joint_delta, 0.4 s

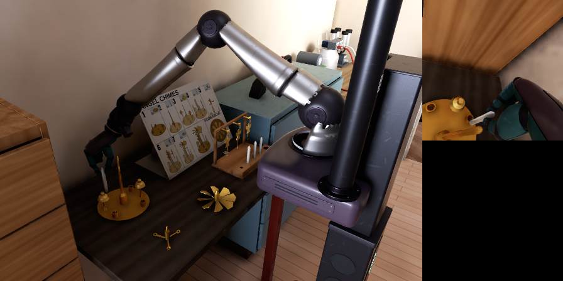R joints -9 62 19 73 26 21 -68, 629 298 120, 0 0 -100, 50 86 0, 2, tips 15 33 124, 16 53 126, 6 46 63, -11 42 56, -22 42 51. Torso joints 765. Base. Camera -196 796 740, 53 -69 -49, -79 -62 2

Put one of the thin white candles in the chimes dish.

R486513497480498499508498t502511497i502488495m500499500r500500500l500500500 B500500500
